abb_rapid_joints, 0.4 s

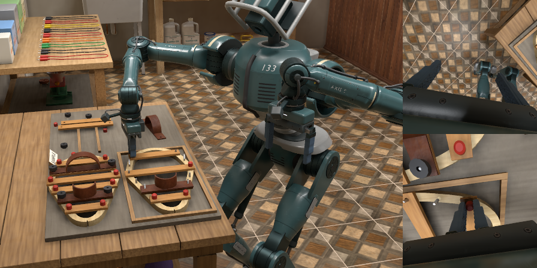R joints 98 63 -112 113 -93 75 74, 411 -290 57, 0 0 -100, -42 -91 0, 15. L joints 118 71 -93 111 107 -108 42, 380 342 274, 0 0 -100, 0 -100 0, 110. Torso joints 255. Base. Camera 1371 1055 855, -63 -66 -41, -72 69 0
T_ROB_R: MoveAbsJ [98.0,63.1,-112.0,112.9,-92.6,74.6,74.2], vmax, fine, tool0;
T_ROB_R: g_MoveTo 14.8;
T_ROB_L: MoveAbsJ [117.5,71.5,-93.2,110.6,106.7,-107.9,41.5], vmax, fine, tool0;
T_ROB_L: g_MoveTo 110.0;
Set_torso [254.9];
Set_base [0.0,0.0,0.0];

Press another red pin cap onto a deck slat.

T_ROB_R: MoveAbsJ [96.8,62.8,-112.4,112.3,-93.5,73.5,74.2], vmax, fine, tool0;
T_ROB_R: g_MoveTo 0.0;
T_ROB_L: MoveAbsJ [117.5,71.2,-93.3,110.4,106.7,-107.9,41.6], vmax, fine, tool0;
Set_base [0.0,-0.1,0.0];
